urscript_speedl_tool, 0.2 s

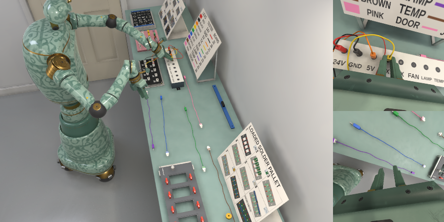R -189 1275 1317, 31 94 -14, 67 -32 -67, 26. L -36 1374 1800, 68 72 14, 18 2 -98, 11. Base. Camera 1448, -4 73 68, 100 5 0

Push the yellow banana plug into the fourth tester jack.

speedl(in_tool([0.000, 0.000, 0.000, 0.00, 0.00, 0.00]), a=5) # right
rq_move(195) # right
speedl(in_tool([-0.016, -0.001, 0.022, 0.00, 0.00, 0.00]), a=5) # left
rq_move(255) # left
set_base([0.000, 0.000, 0.00])
